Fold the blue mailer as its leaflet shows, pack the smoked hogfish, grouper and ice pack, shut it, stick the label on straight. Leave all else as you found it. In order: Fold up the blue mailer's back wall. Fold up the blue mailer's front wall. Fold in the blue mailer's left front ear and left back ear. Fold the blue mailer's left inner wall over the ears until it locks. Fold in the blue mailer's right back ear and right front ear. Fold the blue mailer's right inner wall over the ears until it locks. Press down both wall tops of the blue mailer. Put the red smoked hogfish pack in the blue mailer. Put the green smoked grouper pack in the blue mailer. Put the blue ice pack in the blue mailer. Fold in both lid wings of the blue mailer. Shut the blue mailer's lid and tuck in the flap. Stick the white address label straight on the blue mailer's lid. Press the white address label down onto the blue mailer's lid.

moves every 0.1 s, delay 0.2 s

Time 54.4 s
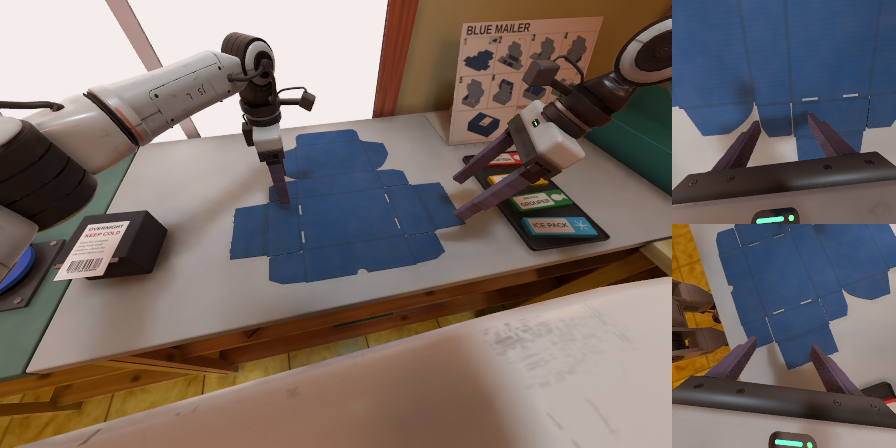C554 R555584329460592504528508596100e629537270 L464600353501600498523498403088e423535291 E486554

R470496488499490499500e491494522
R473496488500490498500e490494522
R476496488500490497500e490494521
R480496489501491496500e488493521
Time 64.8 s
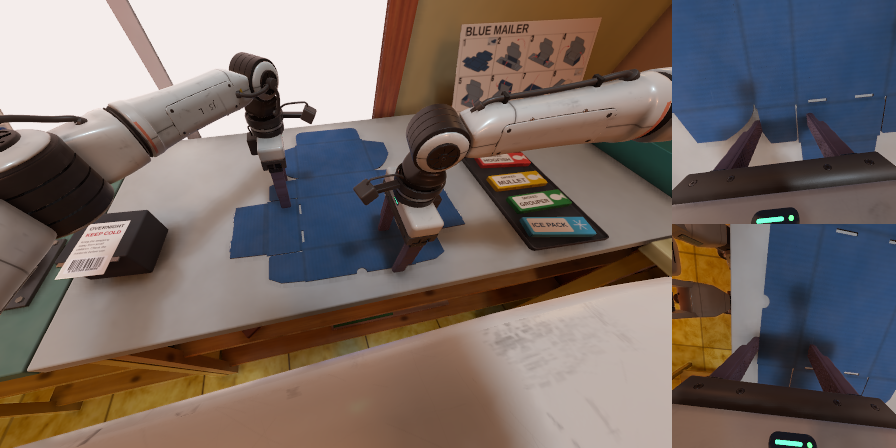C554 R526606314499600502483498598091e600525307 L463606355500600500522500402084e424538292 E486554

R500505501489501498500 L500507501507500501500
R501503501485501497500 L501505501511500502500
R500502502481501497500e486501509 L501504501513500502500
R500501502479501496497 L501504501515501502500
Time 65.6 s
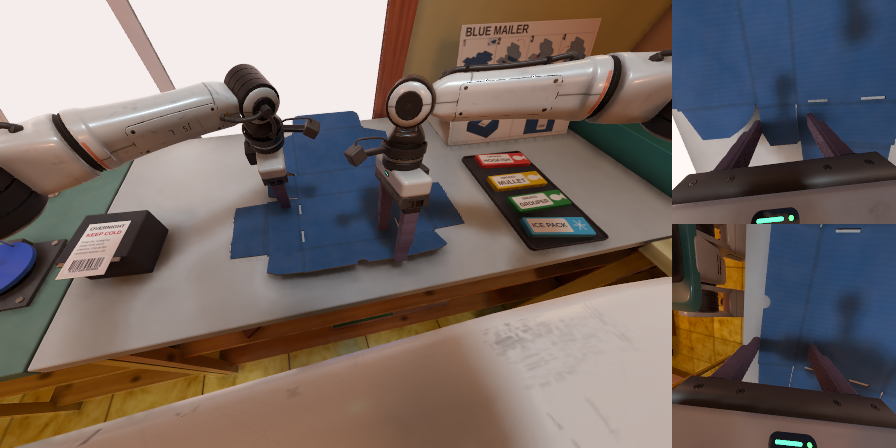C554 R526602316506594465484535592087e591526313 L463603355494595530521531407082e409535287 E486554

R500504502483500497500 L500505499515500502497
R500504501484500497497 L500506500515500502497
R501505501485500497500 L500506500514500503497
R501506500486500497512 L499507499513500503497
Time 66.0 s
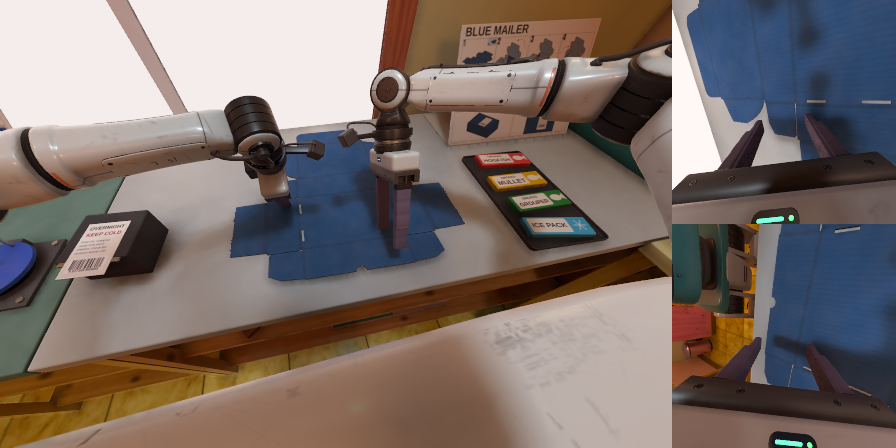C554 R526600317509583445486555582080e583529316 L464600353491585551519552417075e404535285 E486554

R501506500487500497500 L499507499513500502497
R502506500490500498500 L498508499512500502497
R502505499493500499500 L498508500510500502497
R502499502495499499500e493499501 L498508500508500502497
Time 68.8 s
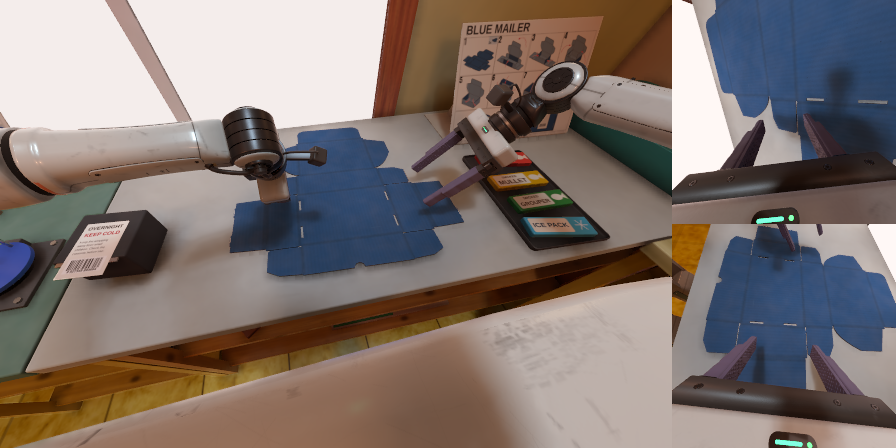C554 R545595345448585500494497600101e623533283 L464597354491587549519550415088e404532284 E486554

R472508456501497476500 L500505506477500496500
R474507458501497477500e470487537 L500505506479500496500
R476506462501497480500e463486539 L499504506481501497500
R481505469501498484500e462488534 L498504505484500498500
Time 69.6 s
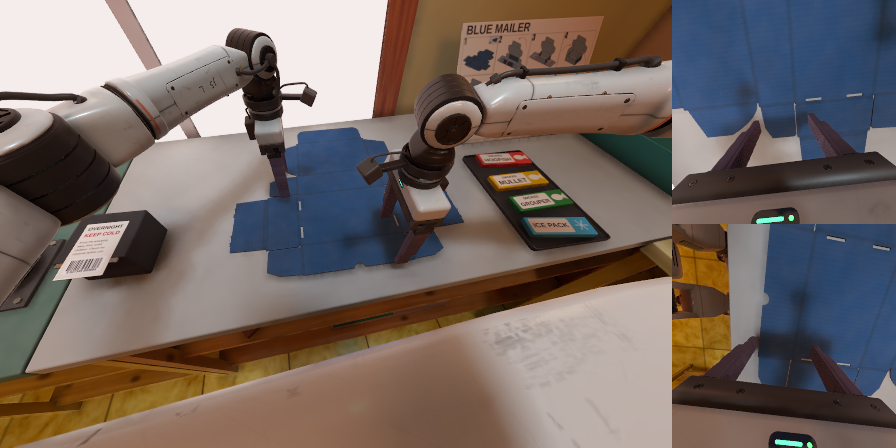C554 R526600315500600503485497599101e601525306 L464600358501600497519497402088e431533292 E486554

hold
hold
hold
hold
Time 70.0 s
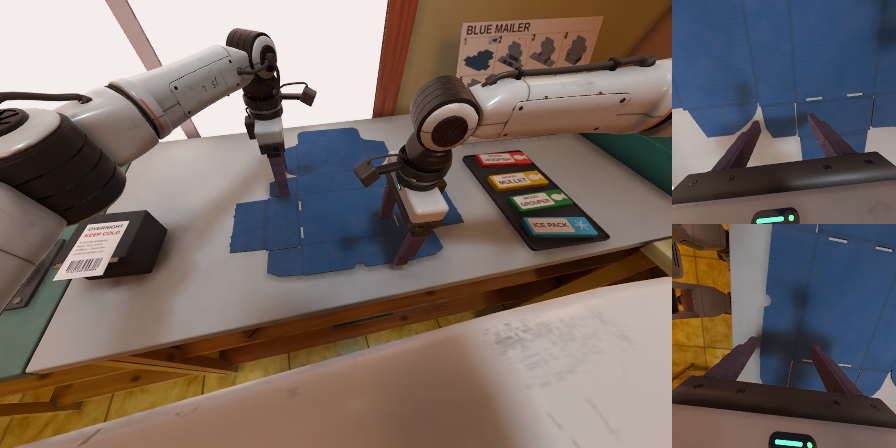C554 R526600315500600502485498599101e601525306 L463600358500600498520498402088e431533292 E486554

hold
R499508500 L499508500
R499515500 L499515500
R499517500 L499517500
R500515500 L500514501
R500511500 L500511500
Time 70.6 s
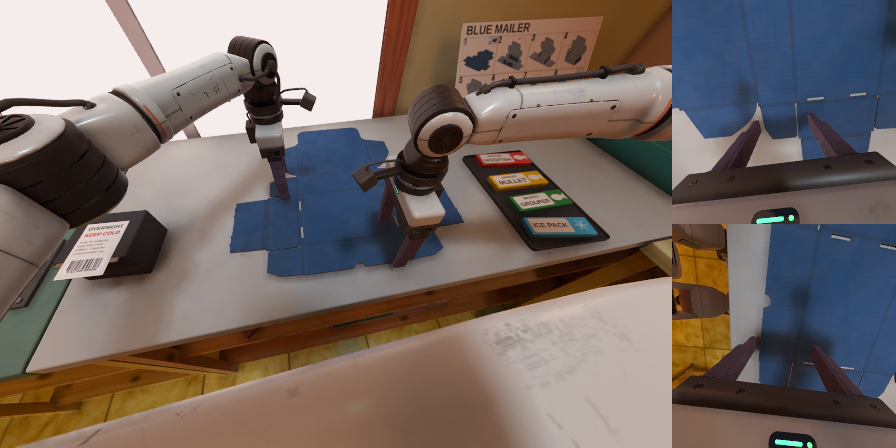C554 R526604315500600502485498599101e600527306 L463604358500600498520498402088e431536292 E486554

R500508500 L500508500
R500509500 L500509500
hold
hold
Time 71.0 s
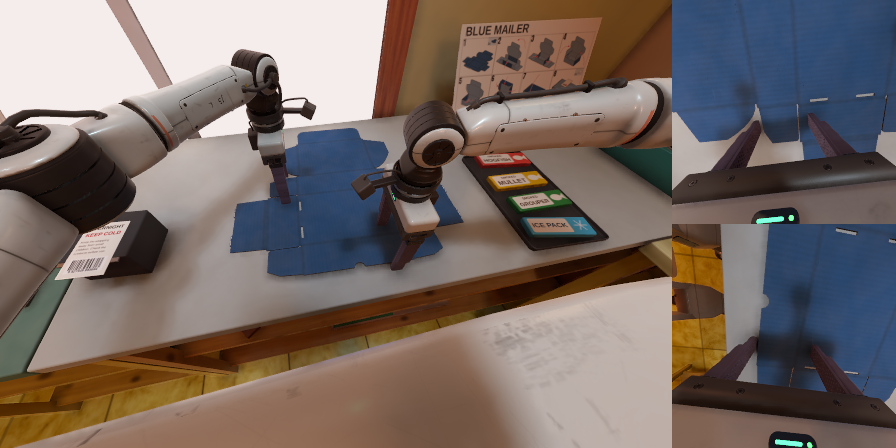C554 R526606316500600503485497599101e600528307 L463606359500600498520498402088e431537293 E486554

R500509500500500500497 L501509500500500500497
hold
hold
hold
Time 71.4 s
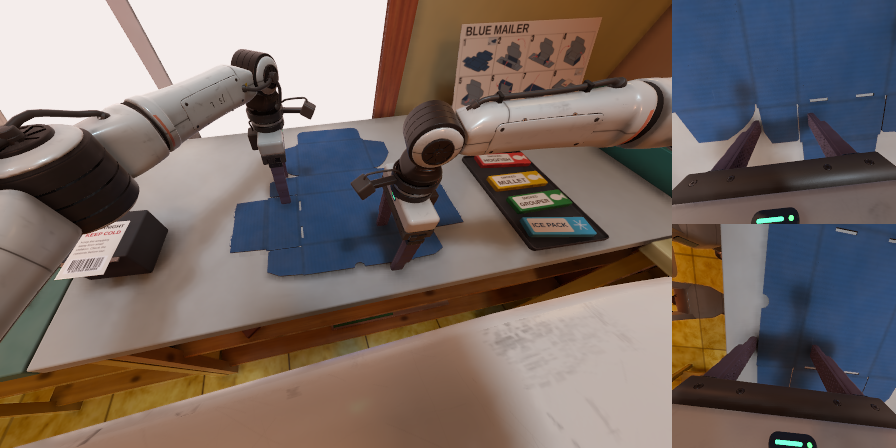C554 R526606316500600503485497599100e600528307 L463606359501600497520497402088e432537293 E486554

L500509501501500501497
R500509500499500500497
L500509501501500500497
R500509499499500500497
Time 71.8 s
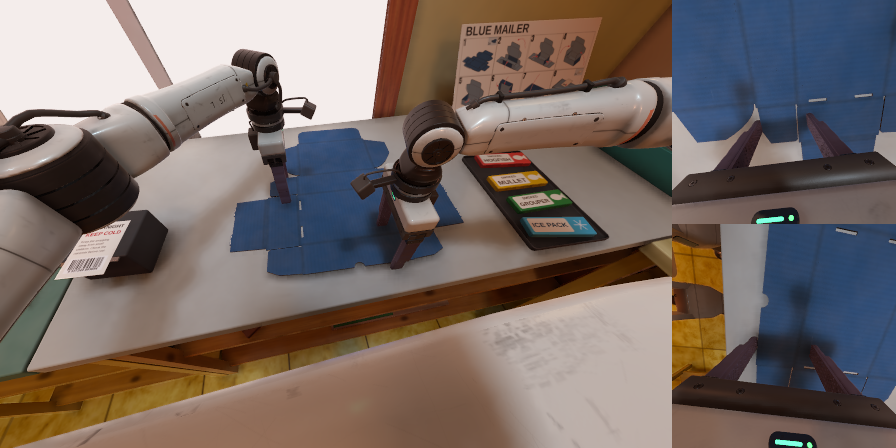C554 R526606316500600503485497599095e600528307 L463606359500600497520497402083e432537293 E486554

hold
hold
R500509500499500500497
hold
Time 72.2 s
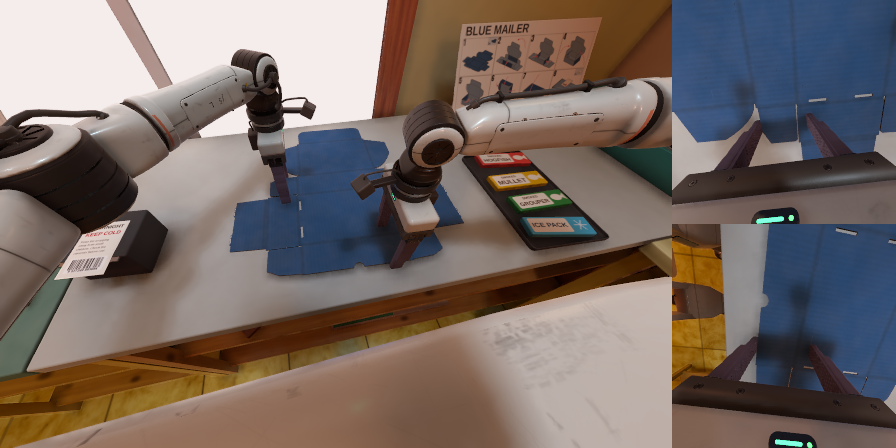C554 R526606316500600503485497599094e600528307 L463606359501600497520497402083e431537293 E486554

hold
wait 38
R500509501
L500509500
R500509502 L500509500502500501500
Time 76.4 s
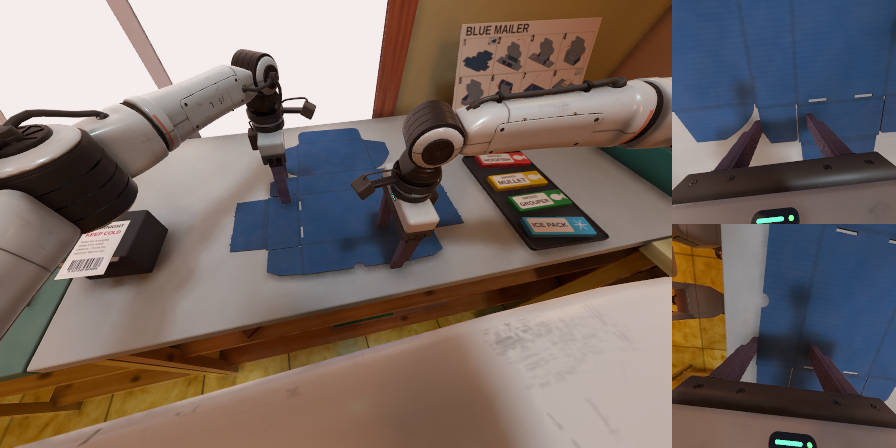C554 R526606316500600503485497599093e600528307 L463606359501600497520497402082e431537293 E486554

R500509502498500500500
R500509502497500500500 L501509500502500501500
R500509502496501500497 L501509500503500500500
R500508502496501500500 L501509500503501500500
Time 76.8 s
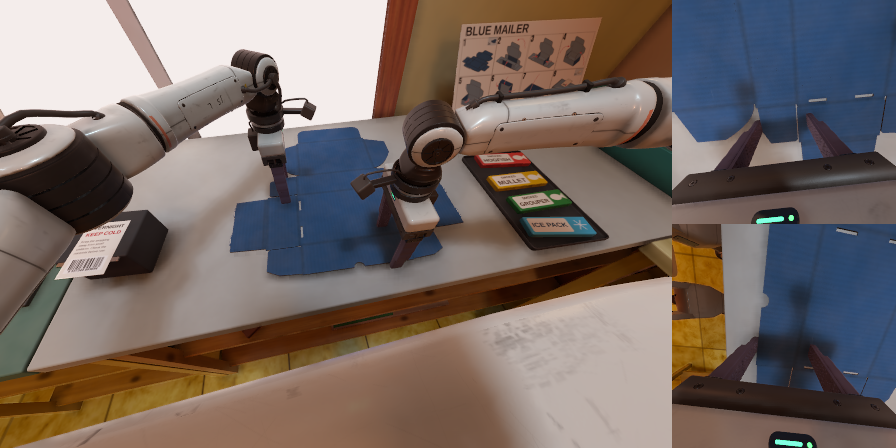C554 R526606316500600502484498599092e600528308 L463606359500600499520499402082e430537293 E486554

R500507502494501499500 L501508500504501501500
R500506502491501499500 L501507500507501502500
R500504502488501498500 L501506500510501502500
R500503502485501498500 L501504500513501502500
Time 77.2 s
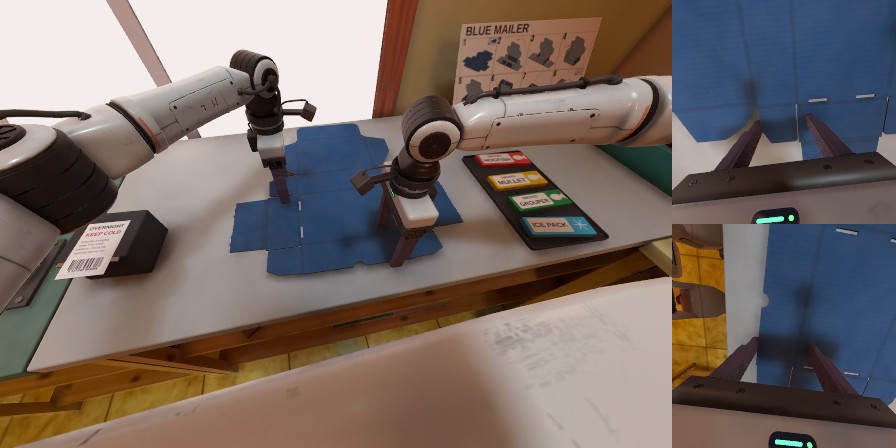C554 R526606316500600497484503599092e599528308 L463605359499600505520505402082e424536292 E486554

R500503502487501498500 L502505500511501501500
R500506501492501499500
R500507501496501500497
hold
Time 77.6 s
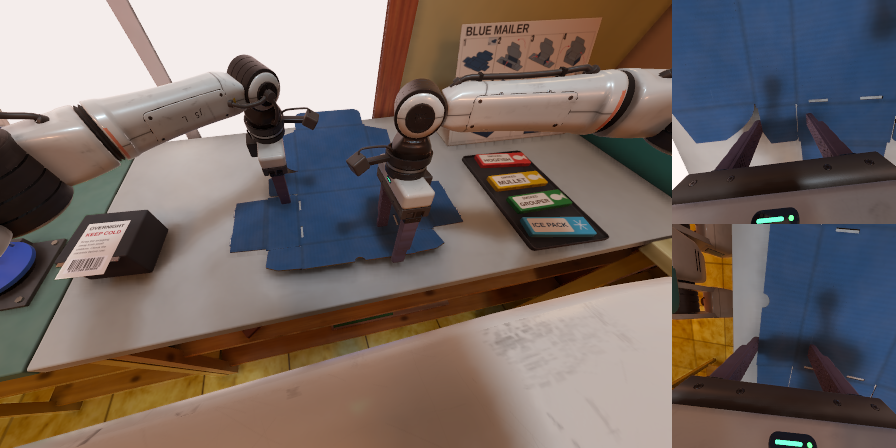C554 R526604317502599484484516597091e596529310 L463604358497598517520518404082e417535290 E486554

hold
L502509500502501500500
hold
hold
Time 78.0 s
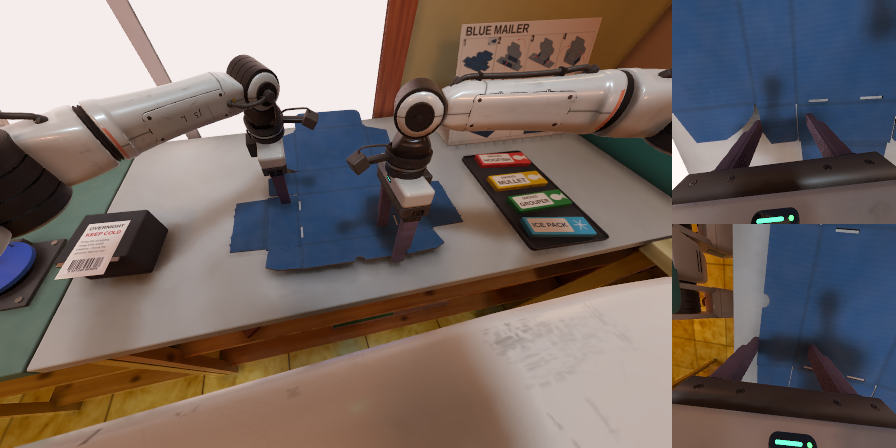C554 R526604317502599484484516597090e597529310 L463604358497598517520518404082e417535290 E486554

hold
hold
hold
hold
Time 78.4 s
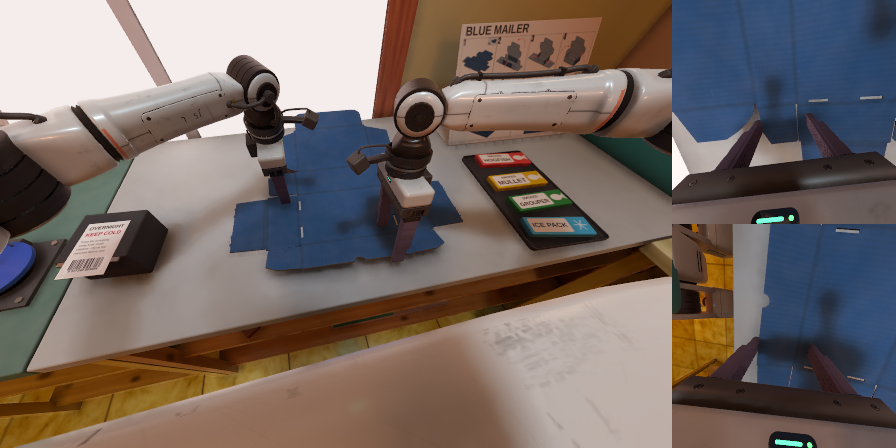C554 R526604317502599484484516597090e597529310 L463604358497598518520518404082e416535290 E486554

hold
hold
hold
hold
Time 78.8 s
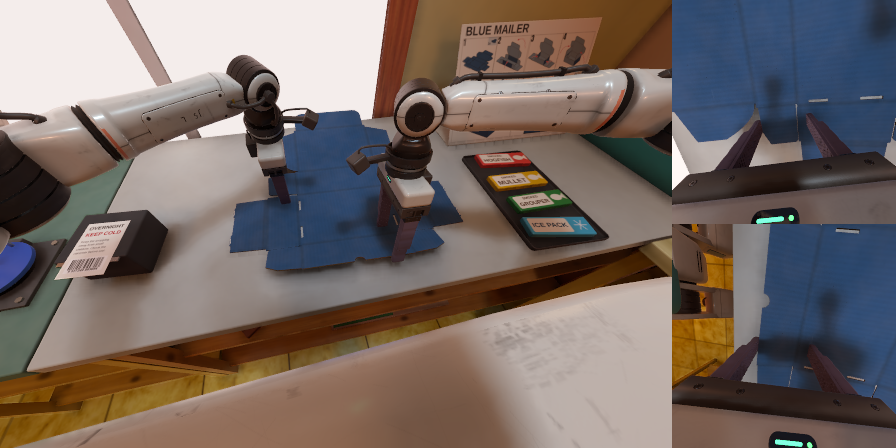C554 R526604317502599484484516597090e596529310 L463604358497598518520518404082e416535290 E486554

hold
hold
hold
hold
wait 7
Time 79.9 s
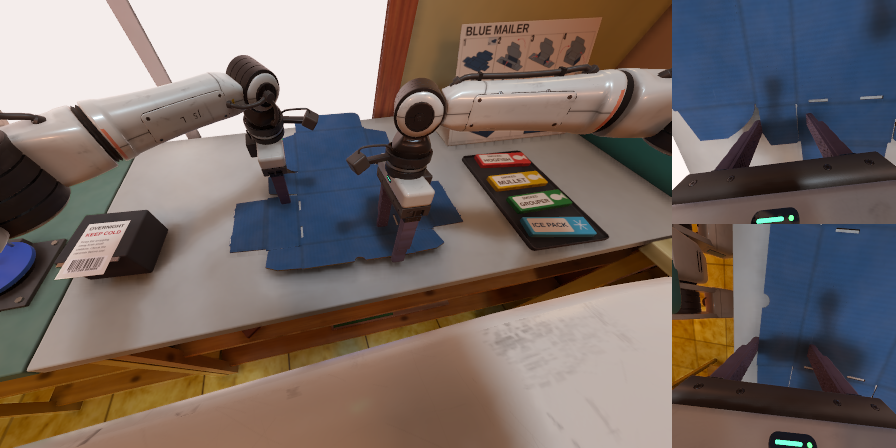C554 R526604317502599484484516597090e597529310 L463604358497598518520518404082e416535290 E486554

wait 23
R500507501496501499500 L501509500502501500500
R500505501491501498500 L501507499507501501500
R500503501486501498500e488503507 L502504499512501502500
R500503502484501497500 L502504498514501502500
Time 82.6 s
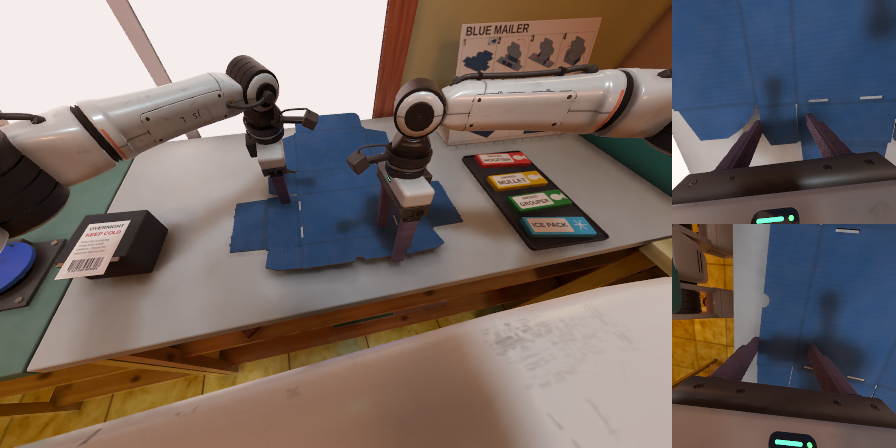C554 R526604317503598482484518597090e595529310 L463604358497598519520520404082e414535289 E486554

R500502502484501497497 L501504497515500502497
R499503502485501498500 L501504497514500502500
R500503502485501498500 L501505497512500501500
R500504502486501497497 L501506497511500501500
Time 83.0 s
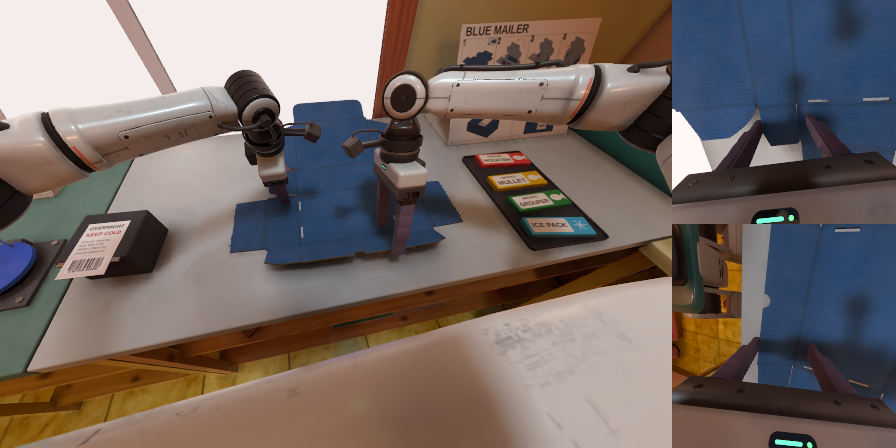C554 R526601318505593464485537592088e590530313 L463601357493592539519539410080e407533286 E486554

R500505502488501497500 L501507498509500501497
R500507500492501498497 L501508499505500500500
L501510499502500500497
R500509499497501499497
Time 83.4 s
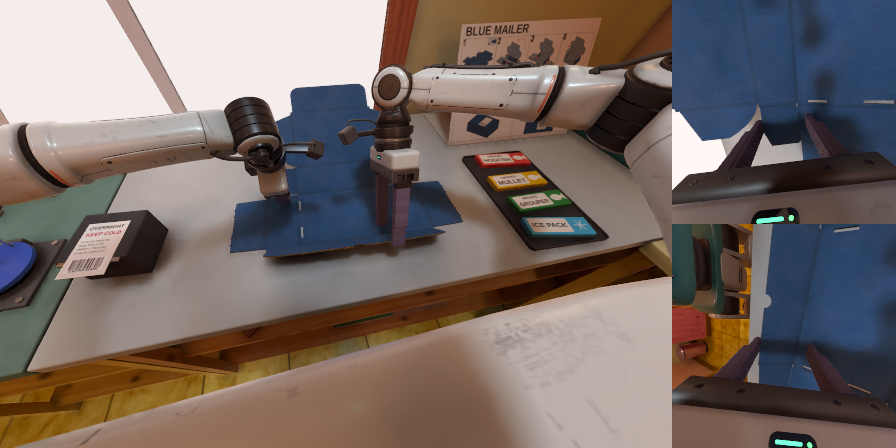C554 R525600319507586450486550585084e585532316 L463600356492585552518552417077e404533285 E486554

L501511499500501500497
R500510499498501499497
L501510499499501500497
R500510500
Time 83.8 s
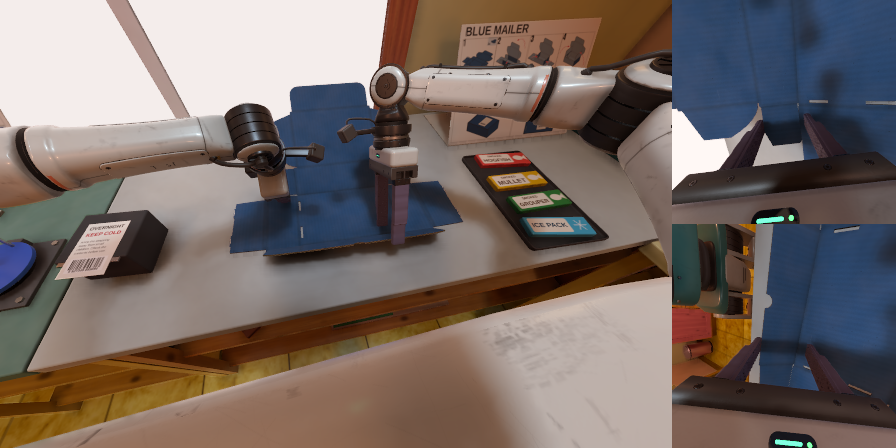C554 R525599319508586449486552585081e584532316 L463600357492584553518554417074e404533285 E486554

L502510498499501500497
hold
L503509498499501500497
hold
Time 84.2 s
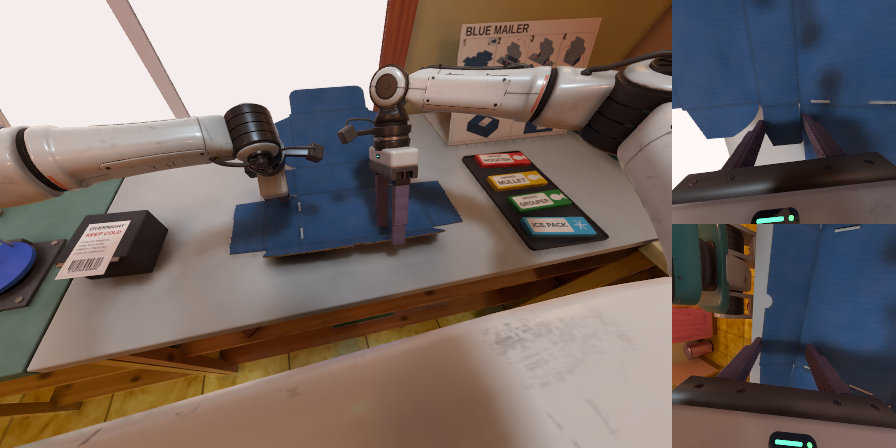C554 R525599318508585449486552584081e584532316 L463600357491584553518554417070e404533285 E486554

R499509501499501500497 L503509497499501499497
hold
L504509497499502499497
hold
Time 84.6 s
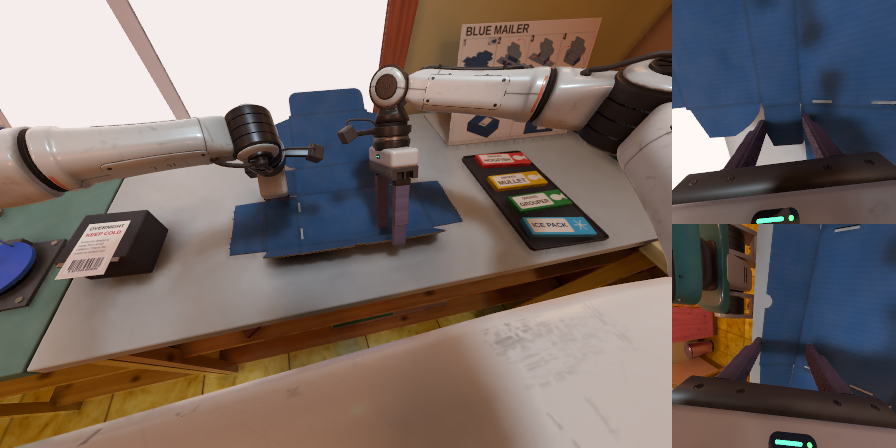C554 R526599318508585448485552584081e584532316 L463600357491584553518554418066e404534285 E486554

R499510502
L504509497498501500500
hold
hold
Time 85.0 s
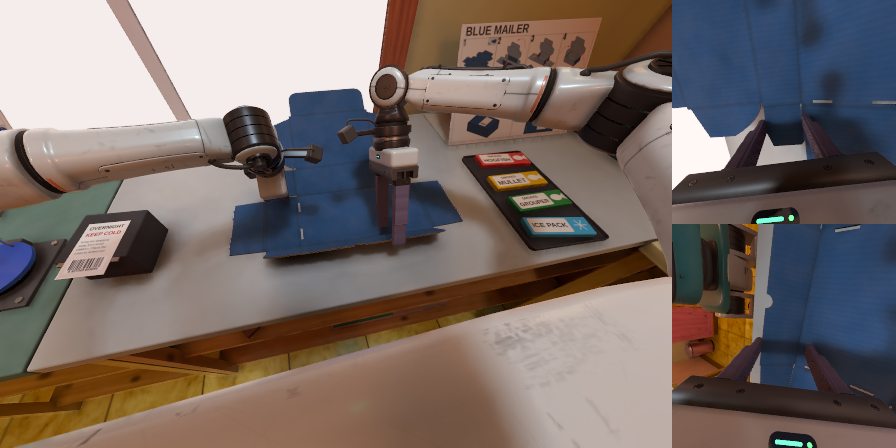C554 R526599318508585448485553584080e584532316 L463600357492584554518554418065e404534285 E486554

R499508502495502499500 L504508497503502501500
R499507502491502498500 L504507498508502501497
R499507502489502498497 L504507497509502502500
R499507502489501498513e483508505 L503507497509501502500
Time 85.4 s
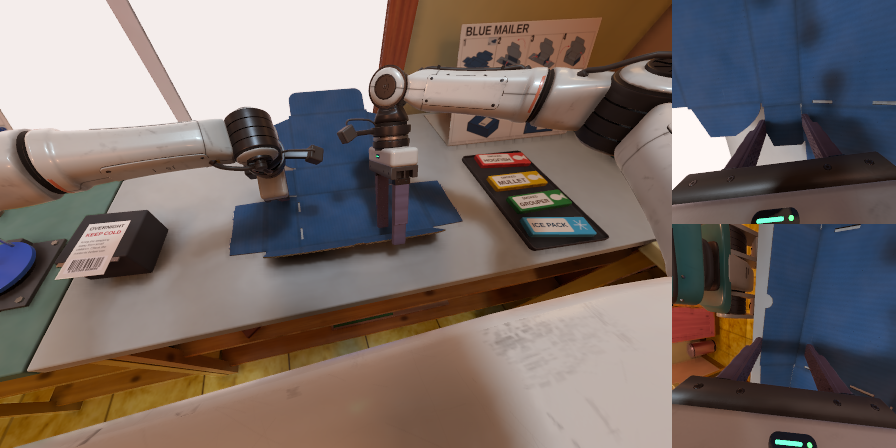C554 R526599318509582444486557581079e582533317 L463600357491581558518558421065e403534284 E486554

R499507502489501498500 L503507497509501501500
R500507502491501498500 L503507497508502501500
R499509504494501499500 L504508497506502501500
R499507505 L504508498504502500500
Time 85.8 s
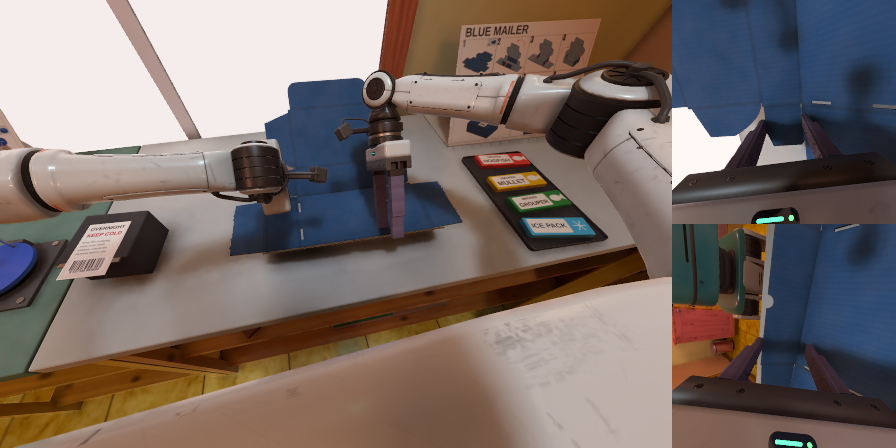C554 R525598319511573432488569572089e575536319 L463600356488571569516570431065e402536284 E486554

R499498509499501500500e493495502 Le498504499
R501488517501502502500e498487500 L504509498500502499500
R518480526509508512500
R539478531516513523500 L501509498
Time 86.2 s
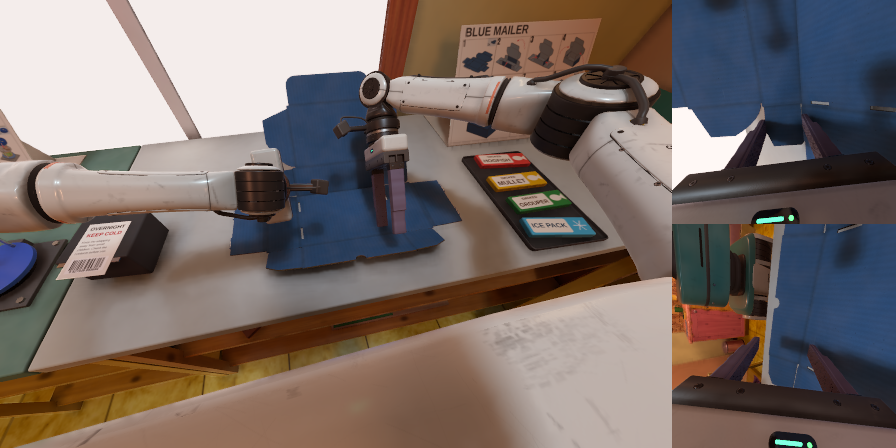C554 R525595321511570429489572569092e572533319 L463598356488567574516575435065e402536283 E486554

R549489536519515528500
R546501541520516529500
R539510546519516528500e551511461
R532514549519516528500e535514468
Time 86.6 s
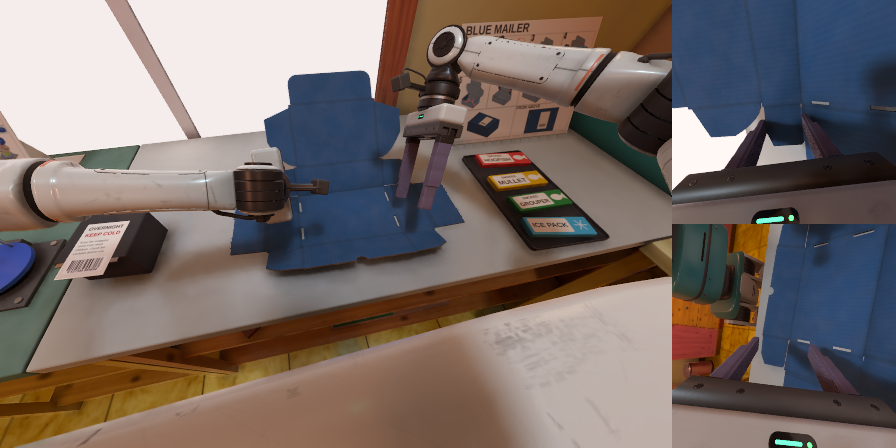C554 R541589335473582449483548586092e604532304 L464598355489567574515574435065e401536283 E486554

R517518554520516528500e520519481
R504519557519515526500e507520490
R498517549516513521500
R497513536512510515500
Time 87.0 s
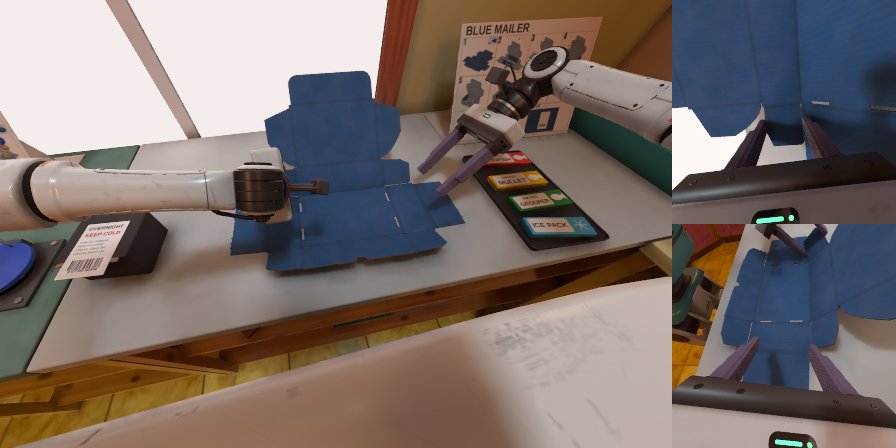C554 R553595357431571484492515599092e613539295 L464599355489567574515574435065e401536283 E486554

R497507520506505508500 L499509499500500500500
hold
hold
hold
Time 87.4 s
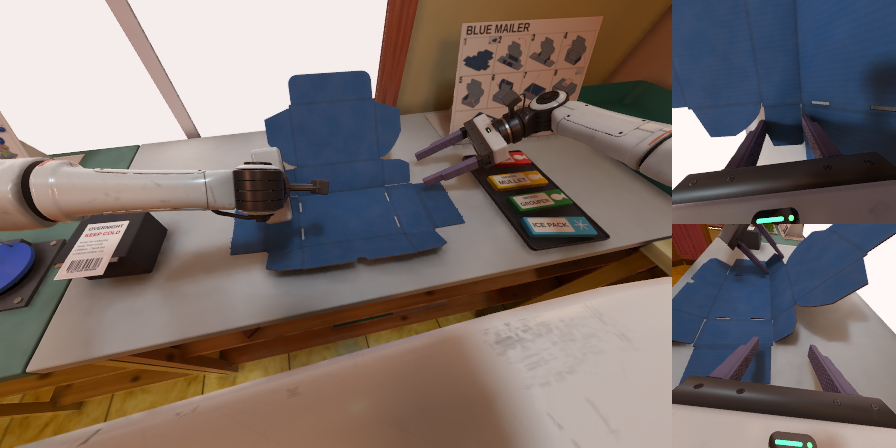C554 R553599370418557502502500600092e612544296 L464598355489567574515574435065e402536283 E486554

hold
hold
R499502501
R498502501
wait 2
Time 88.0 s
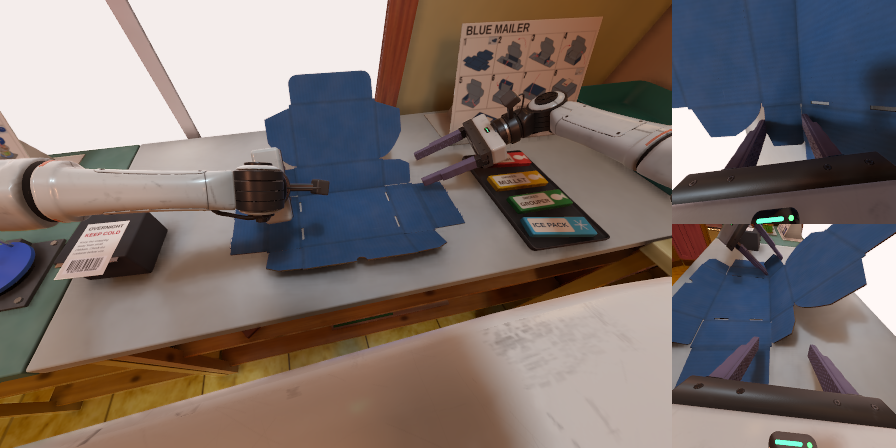C554 R552599370418557502502500600092e612544296 L464598355489567574515574435065e402536283 E486554

hold
R483503498500500501473 L499509499500500500491
R465505495
R457504494
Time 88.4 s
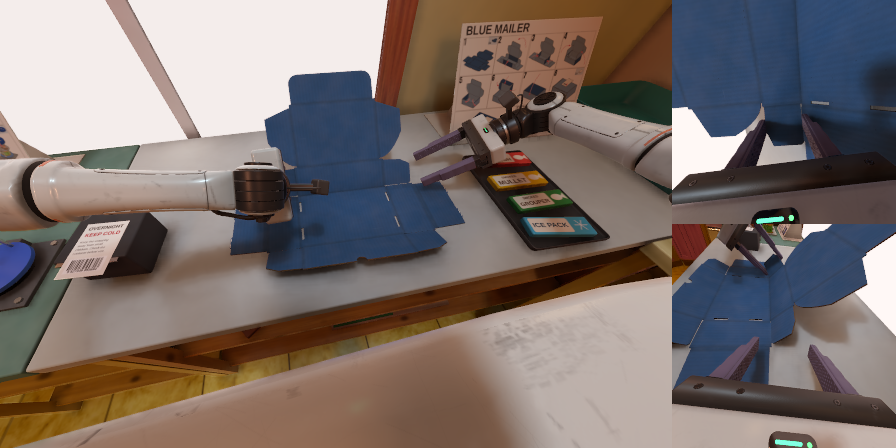C554 R549599370418557502502500600092e612544296 L464598355489567574515574435065e401536283 E486554

R457501494e497497504
R460501493
R466500493498499500460
R476500494487495499460
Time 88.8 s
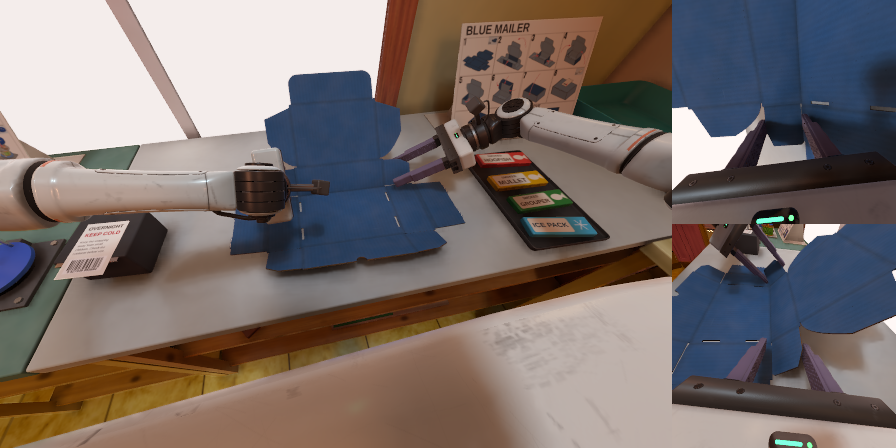C554 R531600367418557502502500600065e611544297 L464598355489567574515575435064e402536283 E486554

R482501493476490498460
R486503493476490498490
R490500495481492499490e457512524
R495499496484494499475e458513520
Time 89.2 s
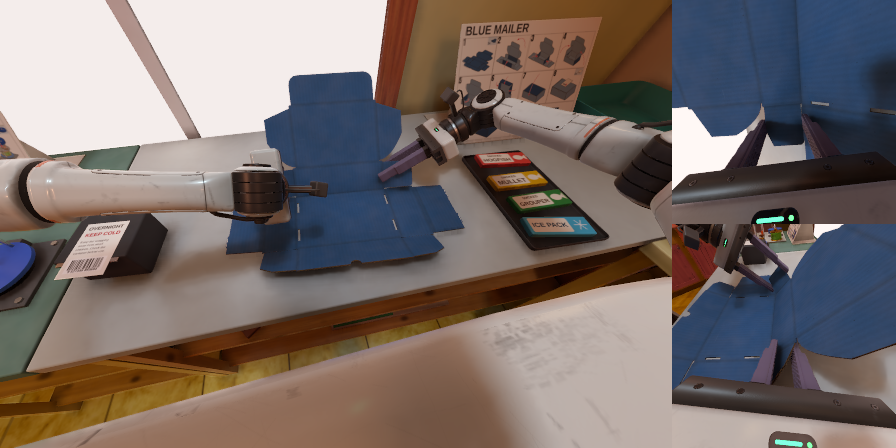C554 R524600364420556479493526596025e597546308 L463598355489567574513575435064e401536283 E486554

R495501497485494499500 L501509500499499499512
R494501497490495499500
R494502499500497499500 L501509500497499498500
L503507499
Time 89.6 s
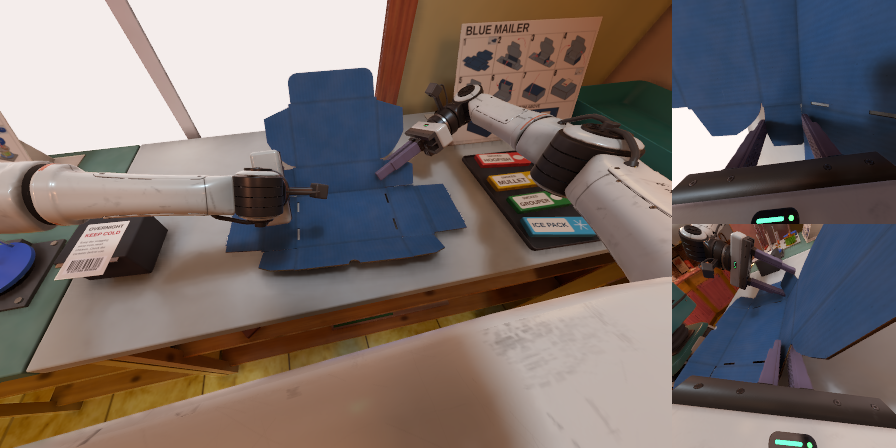C554 R523598362422549460487549586010e576550316 L463598355488564576513577437064e401536283 E486554

R496501502506499500500 L505508497
R496501501506498500500 L506501492
R496501501506498501500 L507493485
R497501502506499500500 L510488473493501498500
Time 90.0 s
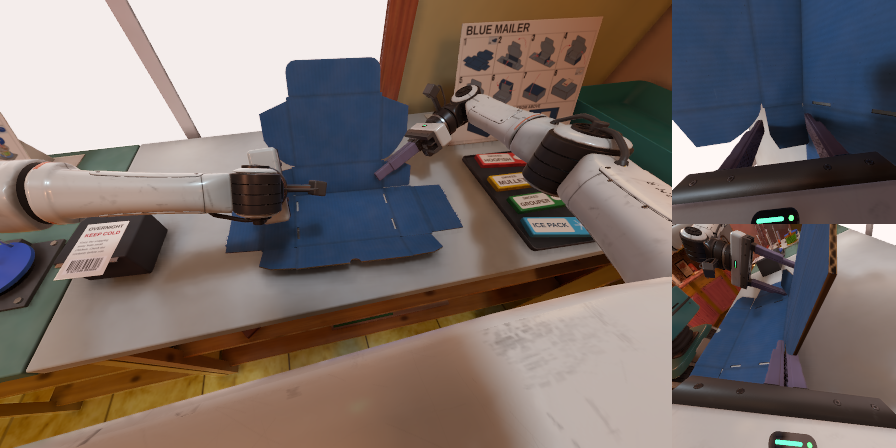C554 R523599362422550461487548587002e579550315 L462597354488565575515576436076e401535282 E486554

R497501503506500499500 L513485459488502497514
R498504506509503499500 L520488450481502496500
R499505508514506499500 L528494447474501495500e511484505
R504501500519503503500 L536497455475501496500
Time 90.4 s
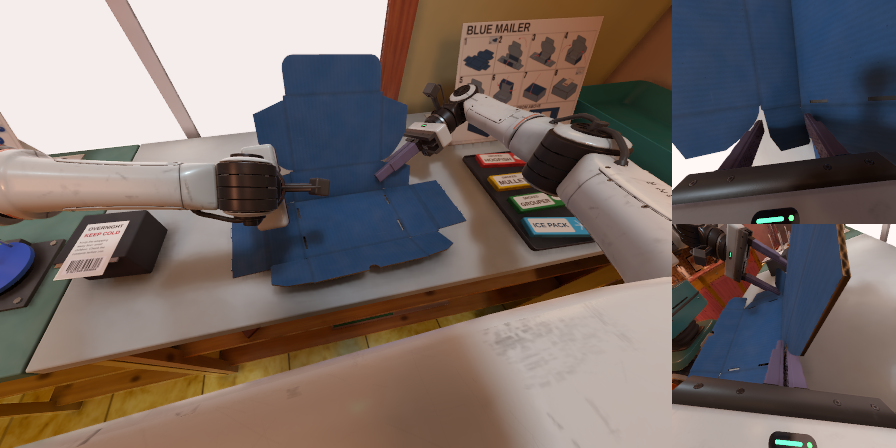C554 R522599361423551461483543589002e582549314 L467592339490576564516564425076e400531282 E486554

R504500495522501505500 L547500466480502497500
R503501494523500504500 L554502473483502498500
R503502494521500504500 L557502476485501499500
R503502496515500503500 L557501477487501499500
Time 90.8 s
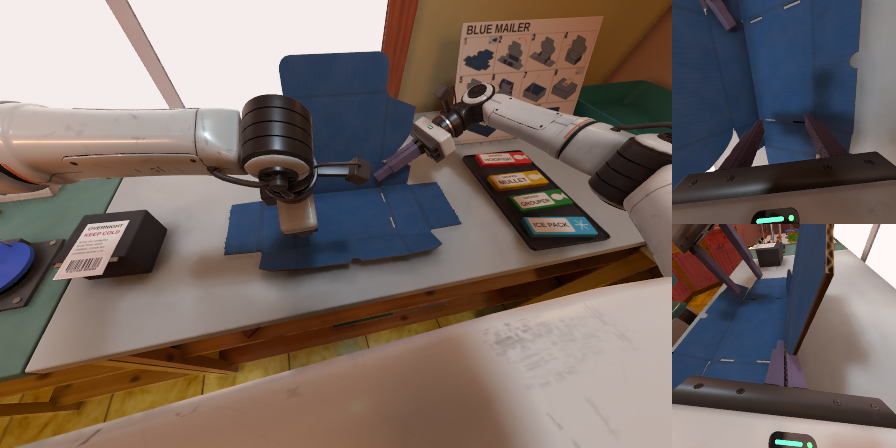C554 R522598360420557480485513598002e602548304 L486591323495593537517537409090e415528288 E486554

Re509496493 L557501478487502498500
R501502500 L549502481489502498500
L537501486492501499500
L522501492495501499500
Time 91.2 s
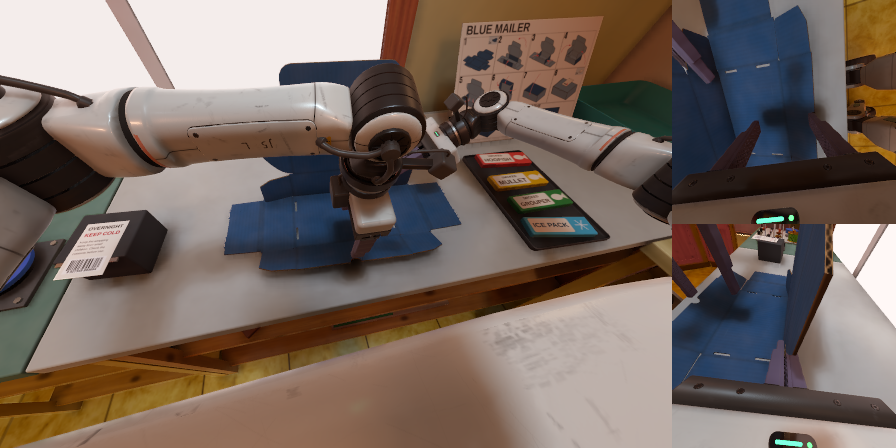C554 R522598359419557487485500599002e607547300 L510592313497598518516518403090e437529292 E486554

hold
L501500500
hold
hold
